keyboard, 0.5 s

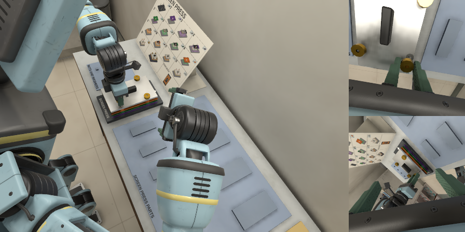R 36 530 364, -22 73 65, -20 62 -76, 110. L -138 687 512, 0 100 0, 44 0 -90, 25. Base. Camera 1631, 9 83 55, 99 -10 0

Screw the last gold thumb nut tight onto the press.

L> d2 f2 s3 q2 x5
